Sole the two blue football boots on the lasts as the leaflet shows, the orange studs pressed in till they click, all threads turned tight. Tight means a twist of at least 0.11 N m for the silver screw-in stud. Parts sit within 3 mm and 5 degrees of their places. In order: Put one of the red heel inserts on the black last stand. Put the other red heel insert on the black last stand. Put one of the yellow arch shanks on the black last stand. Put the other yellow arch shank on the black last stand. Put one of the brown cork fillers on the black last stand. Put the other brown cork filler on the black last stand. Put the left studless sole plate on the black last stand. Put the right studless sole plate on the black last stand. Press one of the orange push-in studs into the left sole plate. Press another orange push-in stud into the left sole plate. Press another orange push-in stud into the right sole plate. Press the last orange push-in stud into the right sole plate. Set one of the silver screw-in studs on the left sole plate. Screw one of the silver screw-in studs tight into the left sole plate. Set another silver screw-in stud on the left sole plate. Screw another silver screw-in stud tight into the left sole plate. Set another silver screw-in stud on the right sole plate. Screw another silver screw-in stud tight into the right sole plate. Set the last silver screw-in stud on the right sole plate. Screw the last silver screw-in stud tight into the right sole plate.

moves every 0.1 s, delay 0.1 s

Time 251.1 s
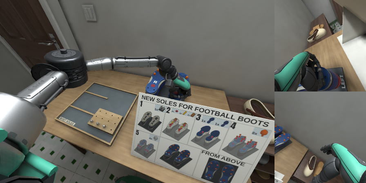C545 R613503299500600500535500594096t515488623i521606624m504606625r487607622l472604602e604488199 L546606339501600500400501506005t517468606i518439608m507456565r490459558l478459552e444544316 E520539

L499500500500487500500i499498499
L499500500500472500500t500505500i499494500m500500501
L499500499500465500500i499493500m500501505r500500502l501502503e494484501
L500499499500462500500m500500506r500502503l501501504e498495500
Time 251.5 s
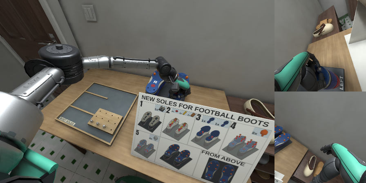C545 R613503299500600500535500594096t515488623i521606624m504606625r487607622l472604602e604488199 L546606339500600500402500480011t517472606i518435608m507456566r490460559l478459553e442541316 E520539

L500500499500460500500m500500506r500500505l500500503
L500499500500457500500m500500504r500500504l500500503
L500500500500452500500i500501500r500499504
L501500500500447501500m499500502r500500502l501501502e533504498
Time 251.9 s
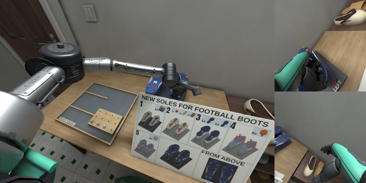C545 R613503299500600500535500594096t515488623i521606624m504606625r487607622l472604602e604488199 L545606339501600499431500427015t517474606i517431607m507457573r490460564l478460558e443540316 E520539

L501500499500444501500
L500499499501444501500r500500501e548506492
L500500499500444501500l500500501
L500500499500449501500t500496500i500504500
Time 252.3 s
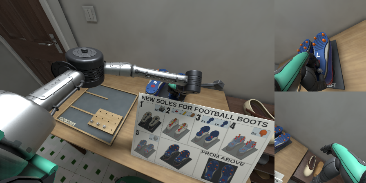C545 R613503299500600500535500594096t515488623i521606624m504606625r487607622l472604602e604489199 L545606340502600500505500400015t517474606i517432607m506457574r490460566l479461559e459543315 E520539

L499501497499466502500t500495500e532506489
L499500497499483502500i501505500
Li501505500
L500500499500498500500i501505500
